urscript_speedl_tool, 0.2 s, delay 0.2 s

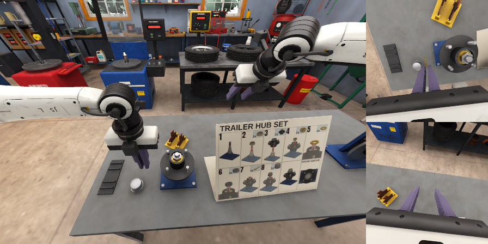R 218 256 440, -3 82 57, 100 0 5, 50. L -136 398 218, -1 100 0, 100 1 4, 8. Base. Camera 1338, 0 67 74, 100 0 0

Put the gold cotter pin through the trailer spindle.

speedl(in_tool([0.000, 0.000, 0.000, 0.00, 0.00, 0.00]), a=5) # right
rq_move(155) # right
speedl(in_tool([-0.051, 0.190, -0.048, 0.00, 0.00, 0.00]), a=5) # left
rq_move(244) # left
set_base([0.000, 0.000, 0.00])
